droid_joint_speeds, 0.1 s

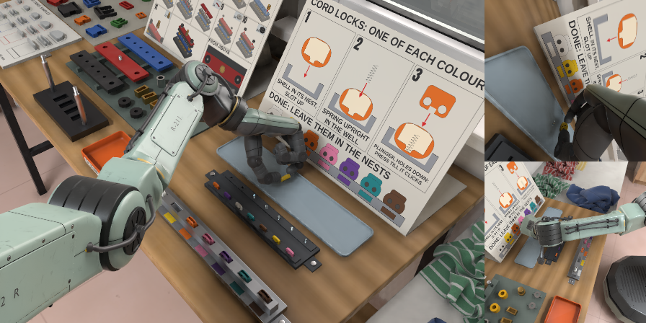R joints -15 48 42 -50 -82 32, 780 4 20, -27 -54 -80, 89 -45 0, 6, tips 22 37 129, 24 73 131, 8 53 80, -14 50 71. Torso joints 585. Base. Camera 162 -255 713, 62 36 -70, 49 -87 -1

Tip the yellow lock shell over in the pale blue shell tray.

[-0.04, 0.13, -0.38, -0.21, 0.06, 0.06, 1.00, 0.000, 0.000, 0.000, 0.000, 0.000, 0.000, 0.000, 0.000, 0.000, 0.000, 0.000, 0.000, -0.001, 0.000, 0.000, 0.00]
